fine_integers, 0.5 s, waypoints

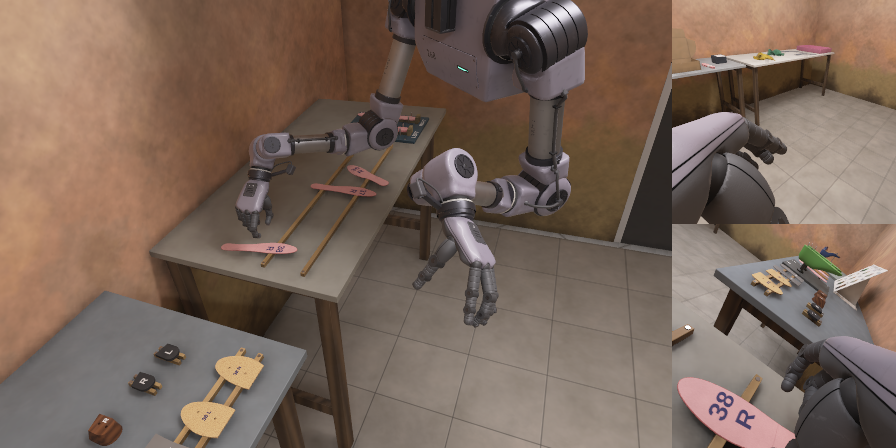R 518 -204 863, 2 7 -100, 68 73 7, 33, tips 15 13 112, 24 80 112, 5 44 74, -11 40 66, -27 38 59. L 328 399 1053, 58 21 -79, 28 -96 -6, 96, tips 15 12 123, 26 -105 124, 5 -106 125, -16 -106 122, -40 -102 103. Base. Camera 657 873 1628, -25 -77 -58, -93 37 -9
51833,-20397,86292,-11562,-29141,-1143,3345,1511,1325,11154,2384,7974,11234,500,4366,7417,-1129,3992,6620,-2713,3799,5930,32850,39942,105308,-28197,-3690,-9544,9600,1503,1199,12308,2592,-10544,12443,500,-10620,12530,-1612,-10637,12167,-3973,-10203,10318,0,0,0

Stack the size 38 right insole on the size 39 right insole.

52447,-19319,84699,-11477,-27939,-953,3321,1518,1315,11155,2373,7971,11239,500,4378,7376,-1155,3986,6600,-2714,3798,5938,32818,39934,105351,-28210,-3688,-9539,9600,1500,1195,12310,2592,-10540,12445,500,-10616,12531,-1612,-10637,12167,-3972,-10201,10319,-22,-5,-1
